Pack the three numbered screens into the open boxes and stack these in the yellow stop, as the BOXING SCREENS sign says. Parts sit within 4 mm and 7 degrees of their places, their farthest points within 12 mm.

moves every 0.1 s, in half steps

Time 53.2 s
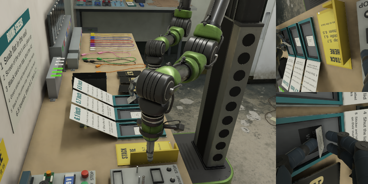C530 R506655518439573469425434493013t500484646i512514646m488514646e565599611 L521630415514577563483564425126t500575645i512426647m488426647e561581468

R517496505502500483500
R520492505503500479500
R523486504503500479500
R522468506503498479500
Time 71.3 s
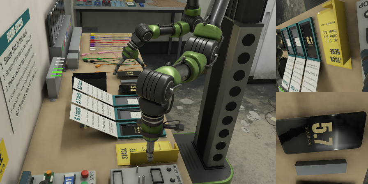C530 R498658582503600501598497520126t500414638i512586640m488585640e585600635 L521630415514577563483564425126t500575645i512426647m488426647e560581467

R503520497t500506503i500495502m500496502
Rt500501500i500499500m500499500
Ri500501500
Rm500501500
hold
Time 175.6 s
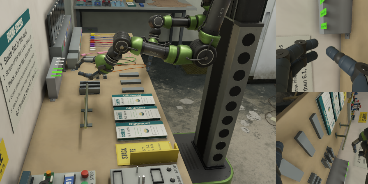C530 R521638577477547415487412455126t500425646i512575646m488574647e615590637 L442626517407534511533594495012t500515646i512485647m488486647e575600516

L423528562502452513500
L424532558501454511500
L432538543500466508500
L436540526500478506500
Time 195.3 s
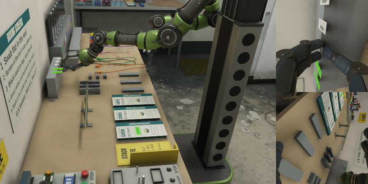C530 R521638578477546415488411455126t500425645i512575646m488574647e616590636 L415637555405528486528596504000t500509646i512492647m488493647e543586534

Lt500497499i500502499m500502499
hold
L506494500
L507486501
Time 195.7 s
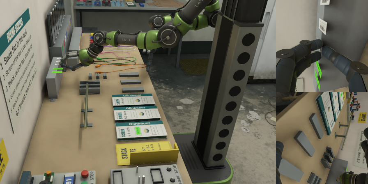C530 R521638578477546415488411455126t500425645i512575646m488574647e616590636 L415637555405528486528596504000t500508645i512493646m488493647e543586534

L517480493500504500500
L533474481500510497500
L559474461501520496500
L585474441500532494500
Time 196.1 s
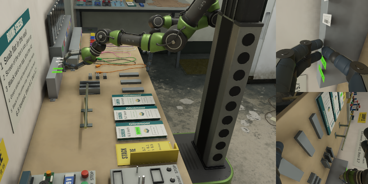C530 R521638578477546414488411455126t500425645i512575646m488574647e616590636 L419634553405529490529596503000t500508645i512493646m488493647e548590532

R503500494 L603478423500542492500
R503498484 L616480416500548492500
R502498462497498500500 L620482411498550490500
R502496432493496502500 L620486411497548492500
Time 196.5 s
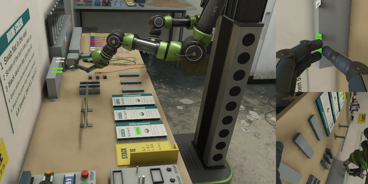C530 R521637574477546414488411456126t500425645i512575646m488574647e615590638 L439631540408535516535594494000t500508645i512493646m488493647e567598522

R502496402490494502500 L617492409495548490500
R503496379487494502500 L612500405492546491500
R504496364485494502500 L608508401491546489500
R503496358483492504500 L605516398488544489500
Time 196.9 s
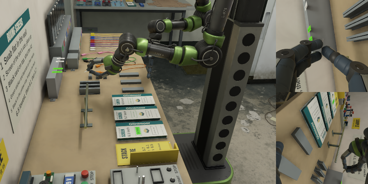C530 R521637559479541411490409461126t500425645i512575646m488574647e605593646 L455631528415540534537591483000t500508645i512493646m488493647e581600517

R503494355483492504500 L603522397487542488500
R503494355483492504500 L602524395485542487500
R506494355483492504500 L603524394485542487500
R506494355483492504500 L600524394484542488500
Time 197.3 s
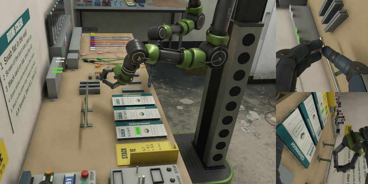C530 R522636533483531406493405470126t500425645i512575646m488574647e590598645 L473635510430550551536587466000t500508645i512493646m488493647e587601516

R506494355485492502500 L602526395484542488500
R503494355485492502500 L602528395484542488500
R503494355485490502500 L602528395484542485500m500502500
R502494357483490504500 L600526394484542485500
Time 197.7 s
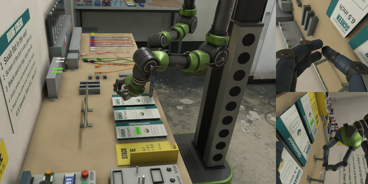C530 R523635509487522403496403478126t500425645i512575646m488574647e578601634 L490639494447558561532581451000t500508645i512493646m488493647e587601516

R502494357483492504500 L600526394484542485500
R503494358483492504500 L600526394482542487500
R505494360485492502500 L600526394482542487500
R504494364486492504500 L602526395484542485500
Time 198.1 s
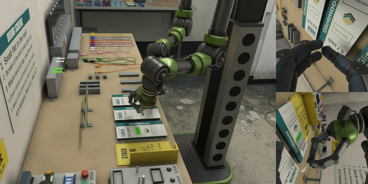C530 R524634486491513401498401487126t500425645i512575646m488574647e569600618 L507643478466567566524574437000t500508645i512493646m488493647e584601512

R503494382487494502500 L599526398484542485500
R502494411490494502500 L597524401485542487500
R503496443 L585522415487536488500
L564516434488528492500
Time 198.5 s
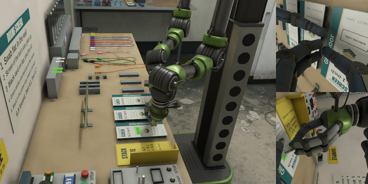C530 R525634472494508401499400492126t500425645i512575646m488574647e563598604 L522647463485573567514568428000t500508645i512493646m488493647e582600507

L543510458491518495500
hold
L511500491497504497500
hold
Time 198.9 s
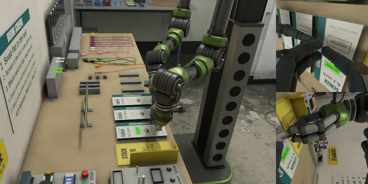C530 R525634471494508400499400492126t500425645i512575646m488574647e563597603 L526648459490575565511566426000t500508645i512493646m488493647e581600505

hold
hold
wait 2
R502498504 L500498506
hold
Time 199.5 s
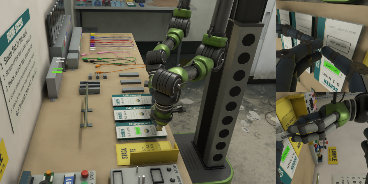C530 R525634471494508401499400492126t500425645i512575646m488574647e563597603 L526649459490575565512566426000t500508645i512493646m488493647e581600505

R502498504 L500498506
hold
hold
Lm500502499
hold
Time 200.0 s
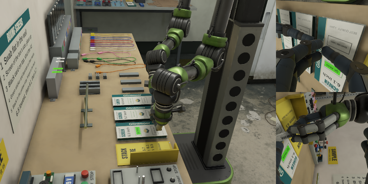C530 R525634471494508401499400492126t500425645i512575646m488574647e563597603 L526648460490575565512566426000t500508645i512493646m488493647e581600506

hold
L503502500497502503500
L503508500497502506500
L504514498495504509500
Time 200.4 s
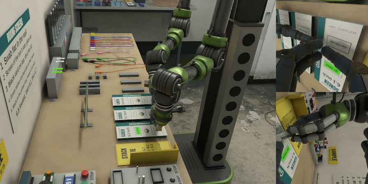C530 R525634471494508401499400492126t500425645i512575646m488574647e563597603 L526649459490576565510565425000t500508645i512493646m488494647e581600506

L504518498493504510500
R501500499 L503518497493502507500
R504504493499500501500 L503516497493502505500
R503510484 L503514494493500502500
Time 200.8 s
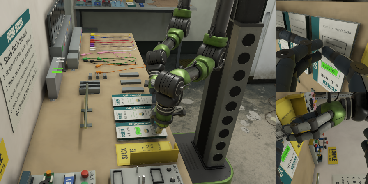C530 R525634471494508400499400492126t500425645i512575646m488574647e563597603 L526652459488577562507563423000t500508645i512493646m488494647e583600507

R506514478 L503512494492500500500
R506516476 L503512494
R506518476497500500500 L503512494494500500500
R505518480 L503512494496500499500
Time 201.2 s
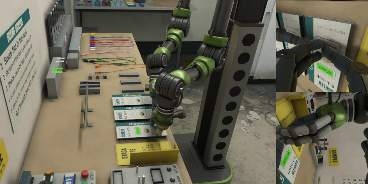C530 R525636467494507400500400493126t500425645i512575646m488574647e562596599 L526654457488579560506561421000t500508645i512493646m488494647e583600508

R502518486 L503512497496500499500
R502516491 L501508499
R501514496 L501506499
R501512499
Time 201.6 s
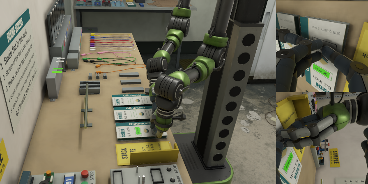C530 R525639465494506400500400494126t500425645i512575646m488574647e561595596 L527656457488580558507559420000t500508645i512493646m488494647e583600508

R501508499
hold
hold
hold
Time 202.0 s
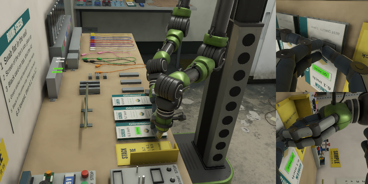C530 R525640464494506400500400494126t500427646i512575646m488574647e560595596 L527656456488581558507559420000t500508645i512493646m488494647e583600508

Rt500497499
Rt500496499
L502496504t500499500i500501500m500501500
Rt500496498 L502496507t500499500i500501500m500501500
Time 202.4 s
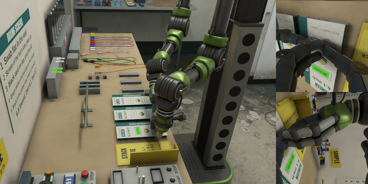C530 R525640464494506400500400494126t500426646i512575646m488574647e560595595 L527656456488581558507559420000t500508646i512493647m488494647e583600508

Rt500496498 L502494507t500502500i500498500m500498500
L502496507t500503500i500497500m500497500
Rt500496498 Lt500505500i500495500m500495500
Rt500495498
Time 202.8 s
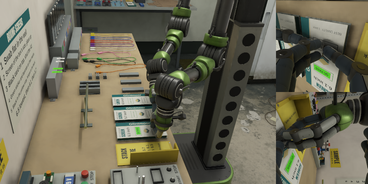C530 R525640464494506400500400494126t500426646i512575646m488574647e560595595 L527656457488581558507559420003t500511646i512490647m488491647e583600508

Lt500503500i500498500m500497500
Lt500503500
hold
Lt500503500
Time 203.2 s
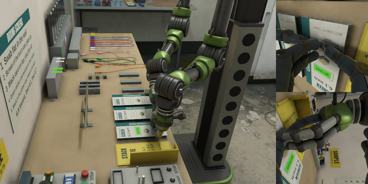C530 R525640464494506400500400494126t500425646i512575646m488574647e560595595 L527656457488581558507559420007t500513645i512488647m488488647e583600508

hold
Rt500495497
L500496503
L500494503
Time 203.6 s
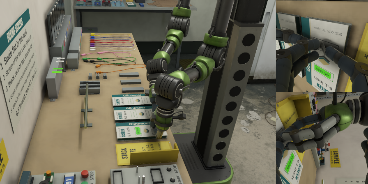C530 R525640464494506400500400494126t500425645i512575646m488574647e560595595 L527656457488580558507559420008t500513645i512488647m488488647e583600508

L500490506t500502501
L500490506
Rt500495498 L502490504
L501490501
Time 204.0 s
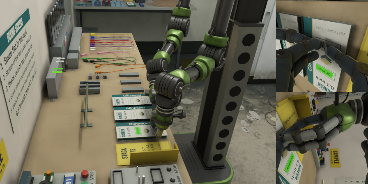C530 R525640464494506400500400494126t500425645i512575646m488574647e560595595 L527655458488581558507559420010t500515646i512488647m488488647e584600509

L501492499t500499500
hold
Lt500498500
Lt500498500
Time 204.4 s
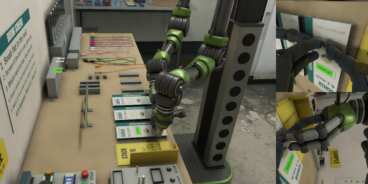C530 R525640464494506400500400494126t500425645i512575646m488574647e560595595 L526654458488581558507559420010t500515646i512488647m488488647e583600509

L501496501t500498500
Rt500495498
Lt500498499
Lt500499499m500499500
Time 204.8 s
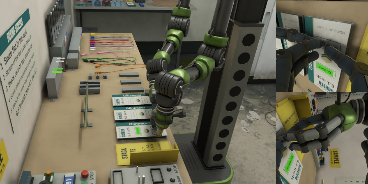C530 R525640464494506400500400494126t500425645i512575646m488574647e560595595 L526654458488581558507559420008t500513646i512488647m488488647e583600509

L501498501
Lt500501500
hold
hold
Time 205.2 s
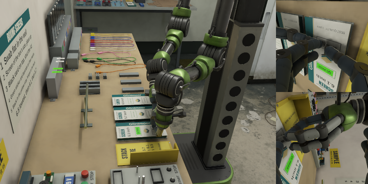C530 R525640464494506400500400494126t500425646i512575646m488574647e560595595 L526654457488581558507559420009t500514645i512488647m488487647e583600509

Rt500494498
hold
L501498501
Rt500492496 L503498500
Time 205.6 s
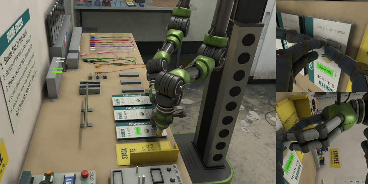C530 R525640464494506400500400494126t500425646i512575646m488574647e560595595 L526654457488581558507559420009t500514646i512488647m488487647e583600509

Rt500492495 L503496497
L503494494
L501494490
Rt500494496 L503492484
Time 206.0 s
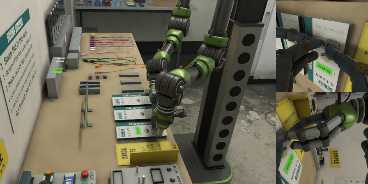C530 R525640464494506400500400494126t500424645i512575646m488574647e560595595 L527653456488581558507559420009t500514646i512488647m488487647e583600508

Rt500494497 L504492477
L506492473
L506494476
L503496484
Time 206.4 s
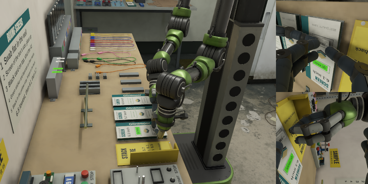C530 R525640464494506400500400494126t500424645i512575646m488574647e560595595 L527652452488580558507559420009t500514646i512488647m488487647e582600505

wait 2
Rt500495498
hold
Lt500502500i500498500m500498500
R503500503 L500496500500498500500
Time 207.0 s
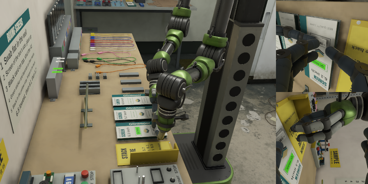C530 R525640464494506400500400494126t500425645i512575646m488574647e560595595 L527652451488581558507559420011t500515646i512487647m488486647e581600505

R503496503 L496496499501496501500i500498500
R504488501 L491492495506492503500
R504482498 L488488492511488502500
R504478493 L484484491514484502500
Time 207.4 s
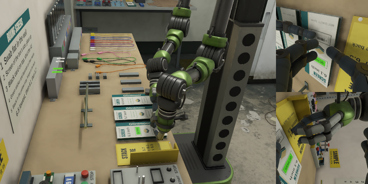C530 R526639464494506400500400494126t500420643i512575646m488574647e561595596 L526651450485578560510562422013t500516646i512486647m488485647e581599503

R505476483t500501500 L482484490514482502500
R504484474t500504502 L481484488516480503500
R505492470t500504502 L479484487516480503500
R504506477 L481484488516480503500
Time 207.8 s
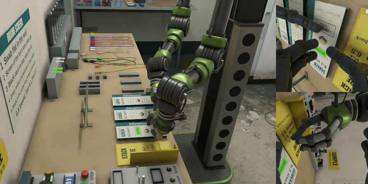C530 R526636460494506400500400494126t500423645i512575646m488574647e560594593 L523649449478573564516568428013t500516646i512486647m488485647e578598499

R504516487 L481482488516480503500
R501520496 L481482488516480503500
R501518501 L481482488516480503500
R501508501 L481484488514480502500
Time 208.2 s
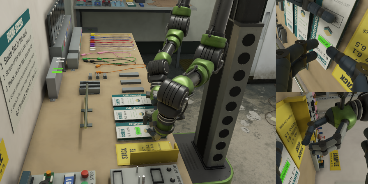C530 R526639458494506400500400494126t500424645i512575646m488574647e559592590 L519647446469567568522574437013t500516646i512486647m488485647e577597495

R501500501 L481482488514480502500
R501486501 L480484493516480503500
R502474507 L476482497516480503500
R499462531 L468482512516478503500
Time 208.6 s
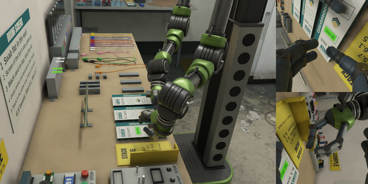C530 R526638458494506400500400494126t500424645i512575646m488574647e559593591 L516644445461561569527580446013t500516646i512486647m488485647e575596491

R495454563 L458478529513476504500
R494458599504502501500 L444476554510474507500
R494468626508504500500 L433474577507474507500
R497484642511506499500 L425472596507472507500
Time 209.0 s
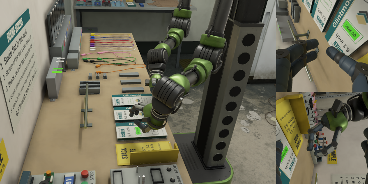C530 R525632473493510401500400490126t500424645i512575646m488574647e563597603 L505640453449555566532584456013t500516646i512486647m488485647e576597495

R497496650513508498500 L417472605506472508500
R498502652514508496500 L413472612506470508500
R500506653514508496500 L411472614508470509500
R500506653515508498500 L411470614508468509500
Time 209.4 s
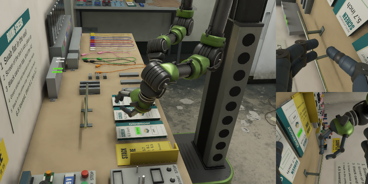C530 R524632494489517402498401484126t500424645i512575646m488574647e571601622 L492636467438551559535586463013t500516646i512486647m488485647e579599505

R500508653515508498500 L410470615508470509500
R500506653515508498500 L412470617506470508500
R500506653517508496500 L412470617506470508500
R500506653517508496500 L412472617506470508500
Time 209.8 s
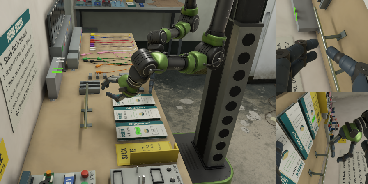C530 R523634522485527405495404474126t500424645i512575646m488574647e581600638 L475631487425546548537589473013t500516646i512486647m488485647e582600512

R501508651515510498500 L410472615508468509500
R500508650515510498500 L410472615508468509500
R500508650515510498500 L410474613508468509500
R498508652517508496500 L411478611506466508500
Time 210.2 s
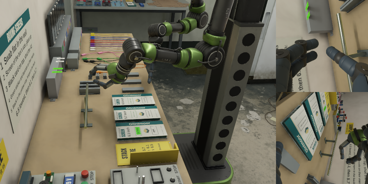C530 R522635546481535408492406466126t500424645i512575646m488574647e595596647 L460627505416541536537591483013t500516646i512486647m488485647e582600515

R500508650517508496500 L412484607505464510500
R500508647515508498500 L415494601505460510500
R501508640515508498500 L415504595503458511500
R501506616513508498500 L416510591502454513500
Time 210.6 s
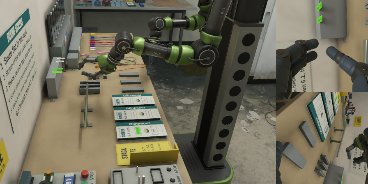C530 R521637569478543413489410458126t500424645i512575646m488574647e610592643 L445627520408536517535593492013t500516646i512486647m488485647e577600516

R501506586510506498500 L417516587502452513500
R500504551 L418520582502452513500
L421524577502454510500
L428530559502464507500
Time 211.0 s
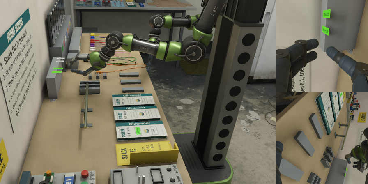C530 R521637578476546415488411455126t500424645i512575646m488574647e616590636 L432630532405530493530595501013t500516646i512486647m488485647e566598521

L436536539500476506500
L444536514
L451532501
L461522495
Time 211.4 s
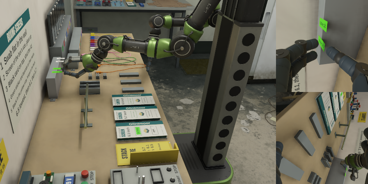C530 R521637578476546415488411455126t500424645i512575646m488574647e616590636 L422636535405528485528596503013t500516646i512486647m488485647e555594525

L470514495
hold
hold
hold
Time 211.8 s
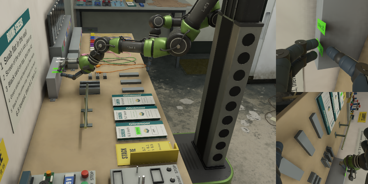C530 R521637578476546415488411455126t500424645i512575646m488574647e616590636 L419637534405528486528596503013t500516646i512486647m488485647e551592525

hold
L501498499
hold
hold
R501500496
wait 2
